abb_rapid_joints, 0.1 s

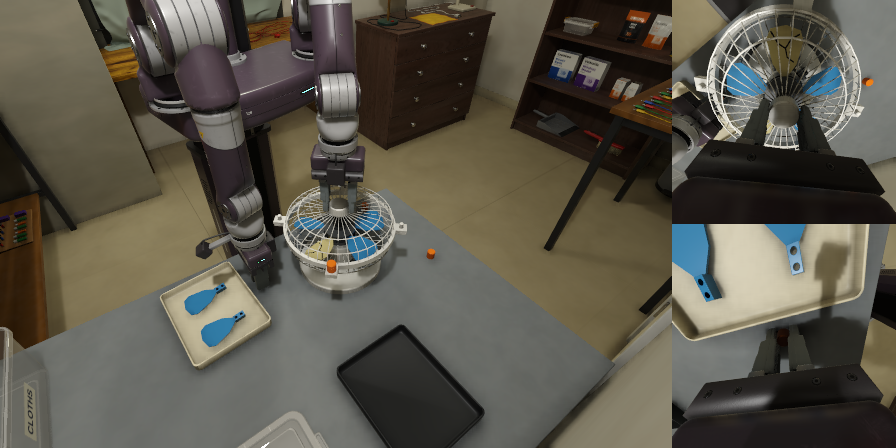R joints 13 30 75 76 -17 -1 -73, 308 -244 14, 0 0 -100, -98 22 0, 17. L joints -39 40 21 89 0 31 -14, 391 -76 176, 0 0 -100, 79 61 0, 41. Torso joints 821. Base. Camera 783 -473 632, -52 52 -68, 71 70 -2
T_ROB_R: MoveAbsJ [12.6,29.7,74.8,76.3,-16.8,-0.5,-73.3], vmax, fine, tool0;
T_ROB_R: g_MoveTo 16.9;
T_ROB_L: MoveAbsJ [-38.5,39.7,20.8,88.7,0.0,31.0,-14.1], vmax, fine, tool0;
T_ROB_L: g_MoveTo 40.9;
Set_torso [820.6];
Set_base [0.0,0.0,0.0];

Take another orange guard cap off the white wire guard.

T_ROB_R: MoveAbsJ [12.5,30.1,74.0,76.7,-16.8,-0.6,-73.2], vmax, fine, tool0;
T_ROB_R: g_MoveTo 31.9;
T_ROB_L: MoveAbsJ [-38.5,40.8,21.1,88.2,0.0,30.4,-14.1], vmax, fine, tool0;
T_ROB_L: g_MoveTo 31.0;
